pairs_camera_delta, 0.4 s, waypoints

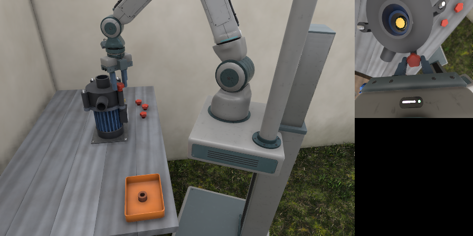R -230 -131 925, -2 85 53, 69 -37 63, 36. Base. Camera 1401, 2 -85 -52

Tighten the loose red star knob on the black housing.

position x=-3 y=+1 z=+2 rotation rx=-1.1 ry=+49.7 rz=+30.5 grip=-10 | base forward=+0 left=+0 turn_left=+0.0
